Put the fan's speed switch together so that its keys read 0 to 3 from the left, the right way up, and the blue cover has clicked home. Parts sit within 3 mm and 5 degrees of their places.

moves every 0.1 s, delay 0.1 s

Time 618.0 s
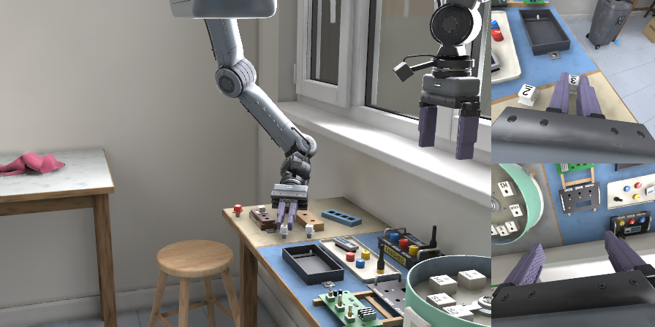C515 R587558487500600500469500595094e548463431 L523628578480544412402500522017e492540651

L499502500500500501517
L500501500
hold
hold
hold
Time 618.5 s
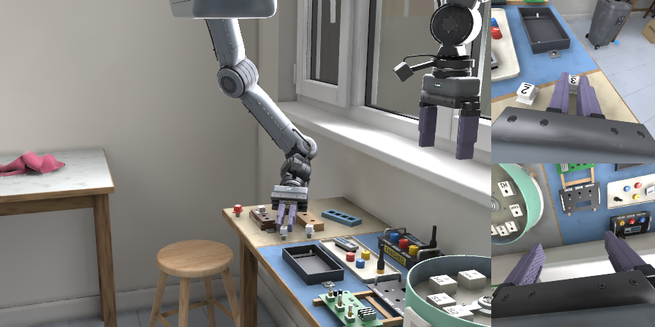C515 R587558487500600500469500595094e548463431 L523629578480544412402500522019e493540650

hold
hold
hold
L500496501504500499500
L500490501508500497500
L500481502512501495500e463499516
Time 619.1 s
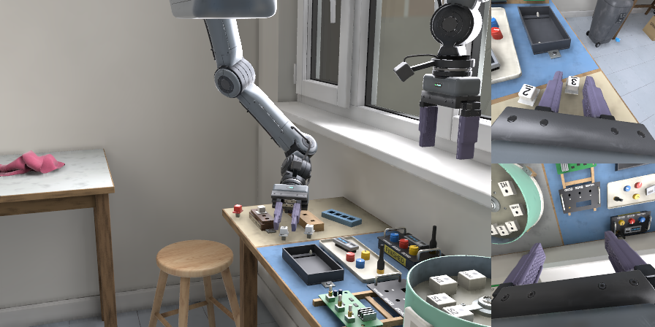C515 R587558487500600500469500595094e548463431 L523627578481548414402500522034e491540652

L502474502516503493500e464498515
L506479502516509485500e479496513
L510489501514518476500
L513497500513525473500
L514501500513530472500
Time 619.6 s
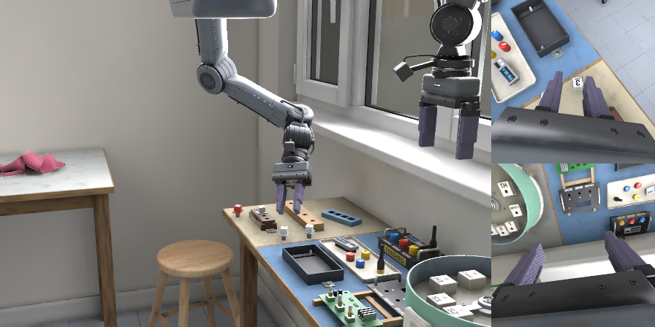C515 R587558487500600500469500595094e548463431 L526618579485574435412520543034e478539659

L514503500513533473500
L514503500514534476500
L514502500515535479500
L514501501515537481500
L514501502515538484500
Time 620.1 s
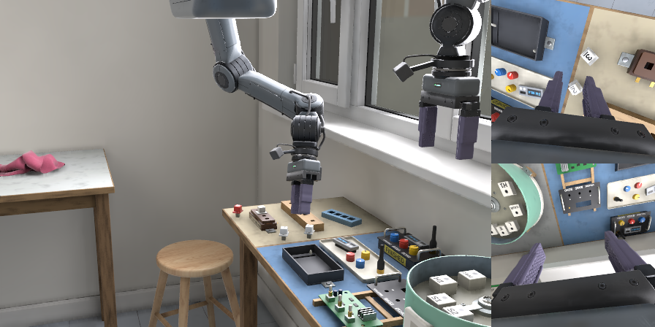C515 R587558487500600500469500595094e548463431 L534620580492594466471531591034e489537659

L514501502516538487500
L512503501517533490500e537495481
L509504501516525493500
L505507502511514497500
L501510501505505499500
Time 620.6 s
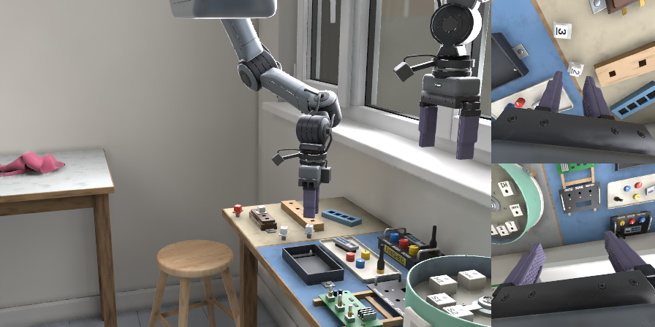C515 R587558487500600500469500595094e548463431 L540621580500600497533503594034e508535651

L500508501
hold
hold
hold
L499504500
L499509500
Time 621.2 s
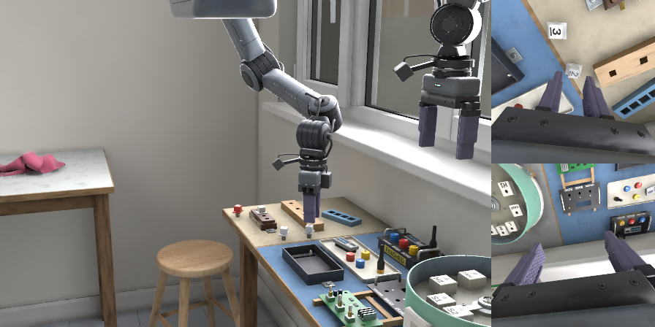C515 R587558487500600500469500595094e548463431 L541624581500600500535500594034e509535649

L499513500
L500514499
L500512500
L500508500
hold
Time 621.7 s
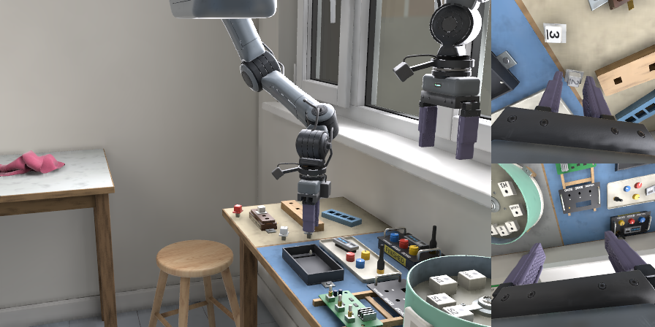C515 R587558487500600500469500595094e548463431 L540630581500600500535500594034e510535648

L500501500
L500500500500500500477
L500500500
hold
hold
hold
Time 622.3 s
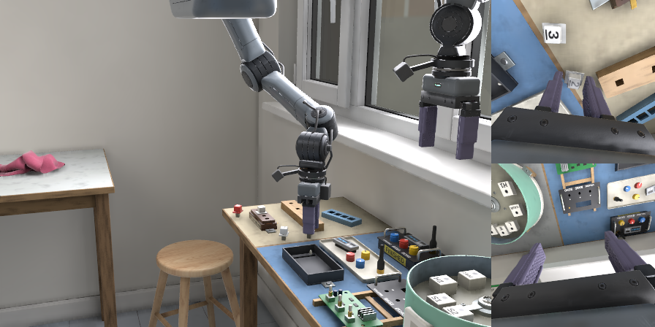C515 R587558487500600500469500595094e548463431 L540631581500600500535500594028e510535648

hold
hold
hold
hold
L500500500500500500490
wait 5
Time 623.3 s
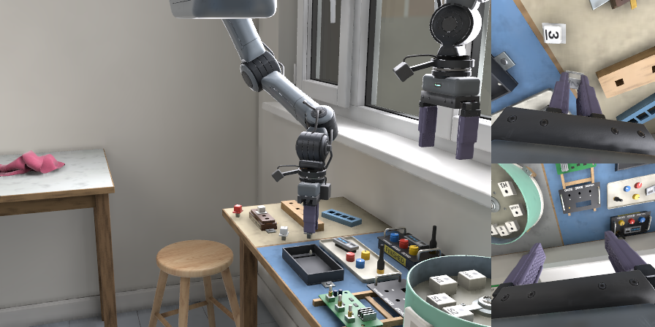C515 R587558487500600500469500595094e548463431 L540631581500600500535500594017e510535648

hold
L500495500
L500487500
L499475501500501500500
L496466503500504500500e499499506
L486469512501513501500
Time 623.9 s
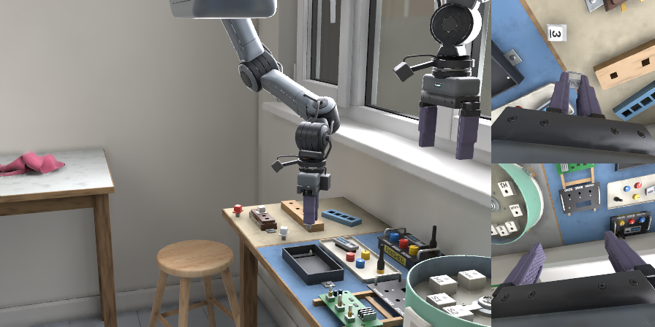C515 R587558487500600500469500595094e548463431 L540623581501600499536501593017e509536649

L474478523501524501500
L462489533500534500500
L455497538500540500500
L455501537500540501500
L460503533500536500500e490477539
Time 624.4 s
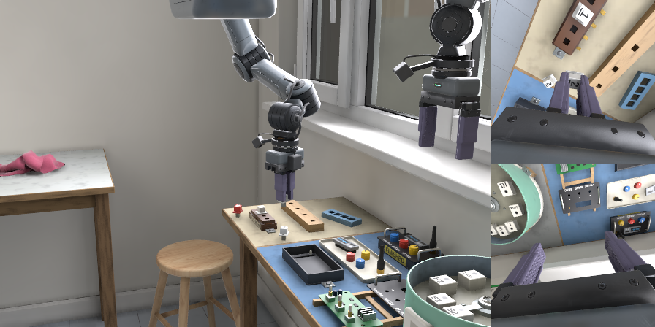C515 R587558487500600500469500595094e548463431 L522615596500600500581500559017e504530666

L473510522500525500500e494483526
L487517511500513500500
L495518503
L499514501500501500500
L500507501
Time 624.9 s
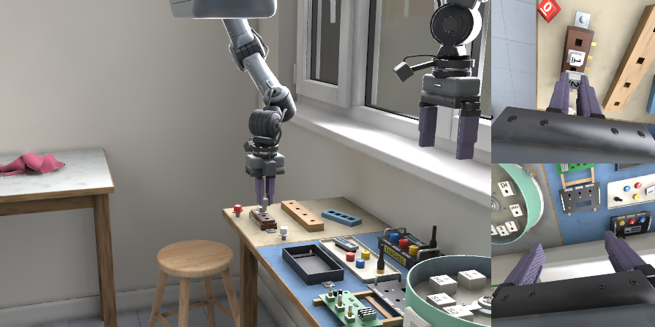C515 R587558487500600500469500595094e548463431 L512622605500600500595500530017e500524678

hold
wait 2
L500502499
L500503498
L499504498
L500504499
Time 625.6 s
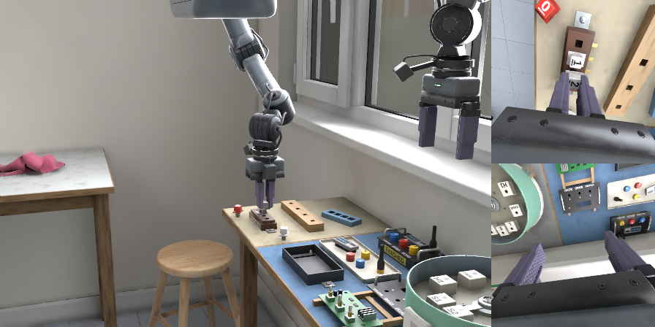C515 R587558487500600500469500595094e548463431 L512623604500600500595500530017e500524677

L500504500
L500504500
L500505500
L500505500
L500504500
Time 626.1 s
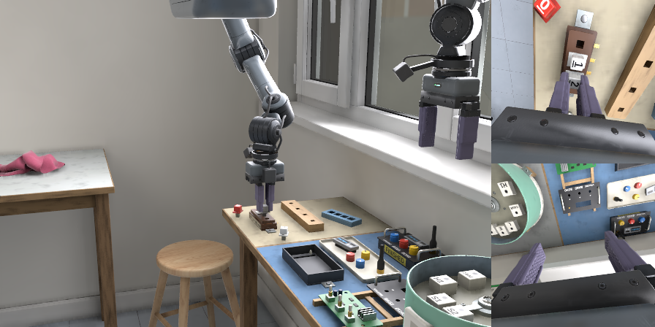C515 R587558487500600500469500595094e548463431 L511626604500600500595500530017e500525676

L500504500
L500504500
L500504500500500500515
hold
L500501500
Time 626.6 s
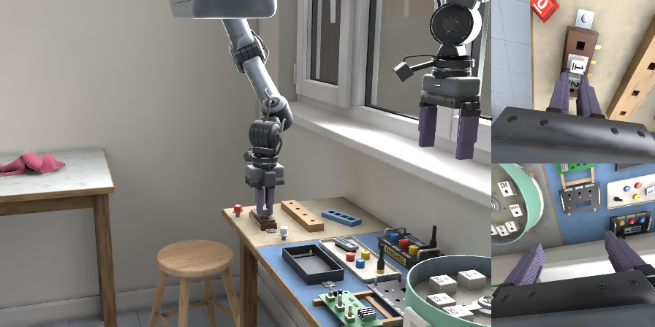C515 R587558487500600500469500595094e548463431 L511628604500600500595500530017e500525675

hold
hold
hold
hold
hold
L500494500
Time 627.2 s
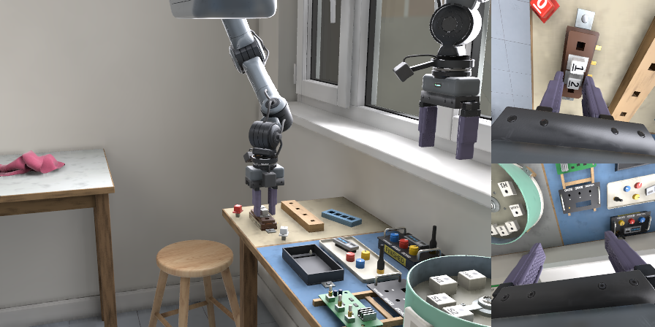C515 R587558487500600500469500595094e548463431 L511629604500600500595500530032e500525675

L500488500
L499482502500497500503
L495480505500492500500
L485487513500481500500e481493516
L475496521500469500500e469490521
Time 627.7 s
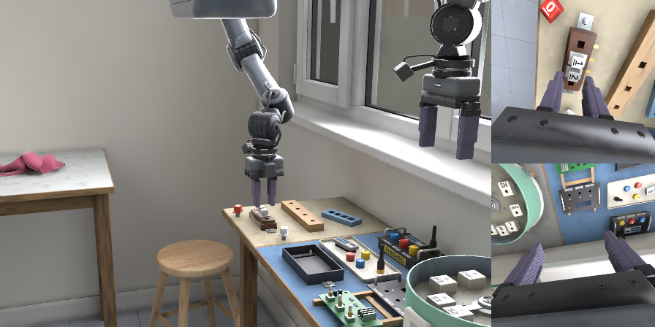C515 R587558487500600500469500595094e548463431 L511621605500600500594500535032e498524678

L468499527500460501500e460486524
L468500528500457500500e458482524
L474502524500464499500e466483519
L480504518500474500500
L490508509500485500500
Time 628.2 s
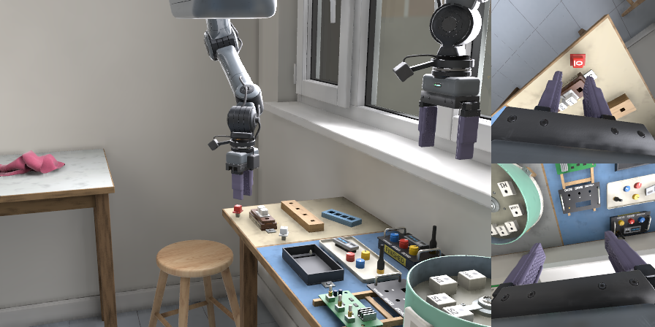C515 R587558487500600500469500595094e548463431 L495620619500600500550500587035e478516690

L497510503
L500506500
L500502500
hold
hold
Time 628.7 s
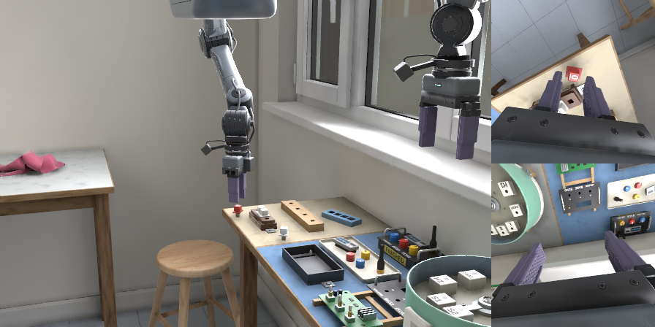C515 R587558487500600500469500595094e548463431 L493624621500600500538500593035e475515691

L500504500
L500509500
L499513500
L500515500
L500512500
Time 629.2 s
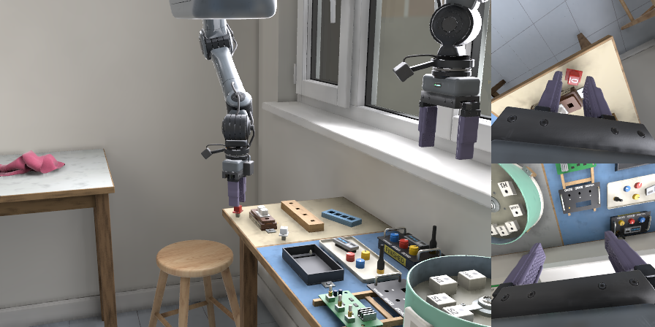C515 R587558487500600500469500595094e548463431 L492627621500600500538500593035e476517690

L500508500
hold
L500501500
L500500500500500500476
hold
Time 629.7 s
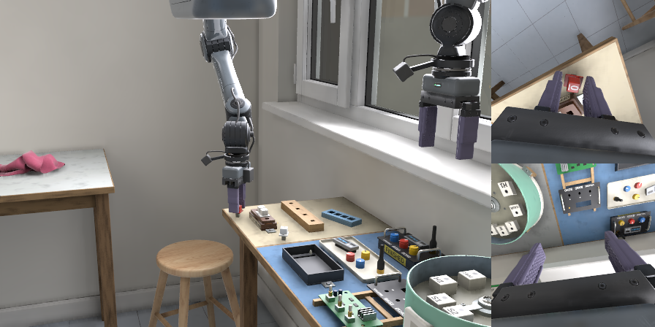C515 R587558487500600500469500595094e548463431 L492631621500600500538500593035e476519688

hold
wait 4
L500500500500500500490
hold
hold
hold
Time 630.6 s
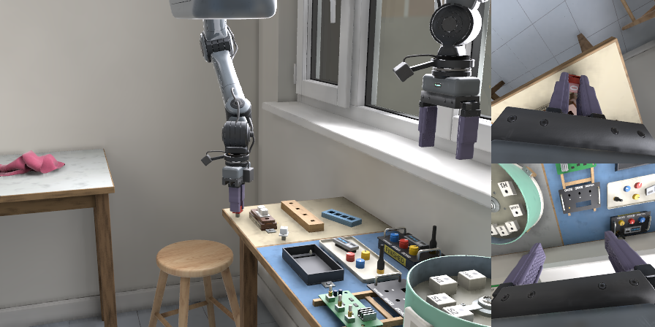C515 R587558487500600500469500595094e548463431 L492631621500600500538500593017e476519688

hold
hold
hold
L500495500
L500488500
L501477500
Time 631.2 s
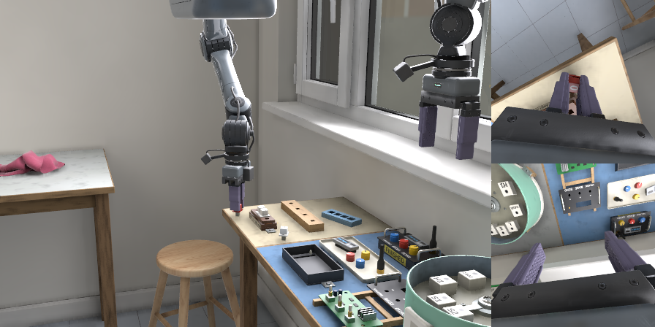C515 R587558487500600500469500595094e548463431 L492630621500600500538500593017e476518689

L502467500500502500500e499486511
L507468499500512500500
L514476497500523500500
L520488494500533500500
L524497493500540500500
